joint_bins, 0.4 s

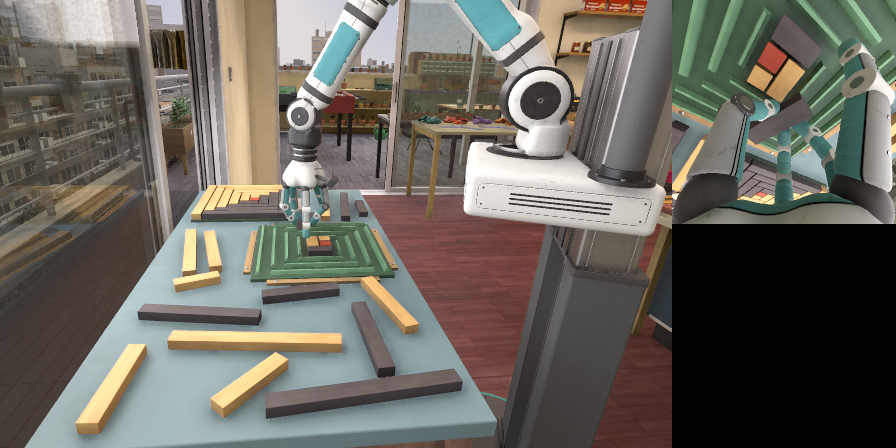R joints -3 34 115 -1 30 -3, 532 25 74, 1 -1 -100, 99 12 1, 24, tips 0 -22 146, 89 -29 145, 11 16 146, -11 15 146, -95 -31 143. Torso joints 733. Base. Camera 180 906 424, 27 -89 -36, -95 -30 3

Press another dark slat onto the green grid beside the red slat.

120 107 174 129 102 87 14 128 126 130 128 128 128 130 130 130 126 130 130 128 128 128 128 128 128 128
